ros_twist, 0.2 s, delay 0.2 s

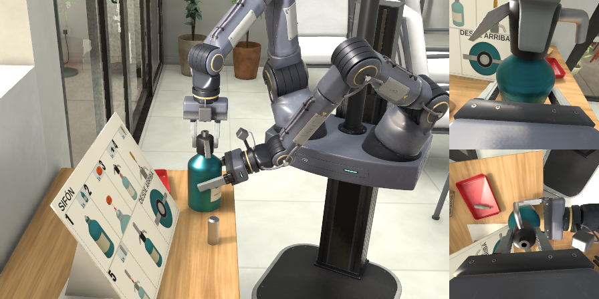R 439 -269 187, 0 0 -100, -46 89 0, 45. L 443 -273 83, 47 -80 -37, -86 -51 0, 89. Base. Camera 1546 359 773, -80 -41 -43, -47 88 3

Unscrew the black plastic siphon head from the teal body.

right_twist: {linear: {x: 0.000, y: 0.004, z: 0.001}, angular: {x: 0.00, y: 0.00, z: 2.08}}
right_gripper: {position: 0.035}
left_twist: {linear: {x: 0.000, y: 0.000, z: 0.000}, angular: {x: 0.00, y: 0.00, z: 0.00}}
left_gripper: {position: 0.078}
cmd_vel: {linear: {x: 0.000, y: 0.000}, angular: {z: 0.00}}
